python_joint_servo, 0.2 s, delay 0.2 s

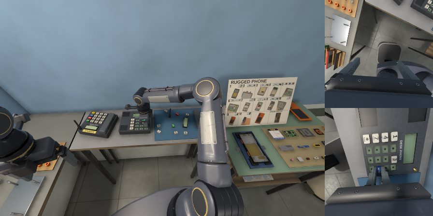R joints 11 57 38 82 -57 68 -26, 543 -109 53, 0 0 -100, 95 -31 0, 14. L joints -31 -10 -13 112 -21 85 21, 300 232 289, 0 0 -100, 0 -100 0, 110. Torso joints 538. Base. Camera 48 -28 703, 65 -25 -72, -35 -94 0
right.servo_j([0.196, 0.994, 0.667, 1.431, -0.987, 1.188, -0.460])
right.gripper.move(0.014)
left.servo_j([-0.538, -0.179, -0.229, 1.955, -0.375, 1.482, 0.372])
left.gripper.move(0.110)
torso.move(0.538)
base.move(0.000, 0.000, 0.000)

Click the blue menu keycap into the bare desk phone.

right.servo_j([0.198, 1.020, 0.649, 1.433, -1.003, 1.160, -0.454])
right.gripper.move(0.000)
left.servo_j([-0.538, -0.174, -0.231, 1.951, -0.374, 1.481, 0.370])
